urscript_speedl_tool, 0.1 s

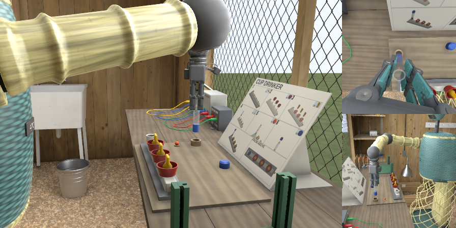R 99 205 1114, 0 100 0, -12 0 -99, 21. Base. Camera 374, 0 21 98, 100 -1 0

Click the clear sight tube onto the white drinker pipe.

speedl(in_tool([-0.137, 0.082, -0.078, 0.00, 0.00, 0.00]), a=5)
rq_move(255)
set_base([0.000, 0.000, 0.00])
